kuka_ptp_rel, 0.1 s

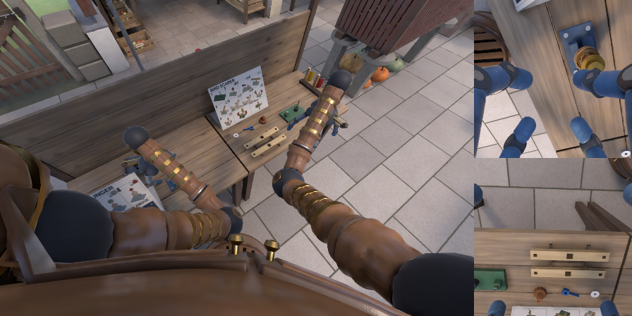R joints -28 37 46 91 -29 -116 -114, 718 -269 331, 0 0 -100, 0 100 0, 195, tips 0 -110 179, 109 0 179, 0 109 179, -109 0 179. L joints -66 30 111 131 -31 -115 -172, 404 397 275, 0 0 -100, 34 94 0, 70, tips 0 44 179, 45 0 179, 0 -45 179, -45 0 179. Torso joints 630. Base. Camera 102 10 1057, 48 8 -87, 16 -99 0

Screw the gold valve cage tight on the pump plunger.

END
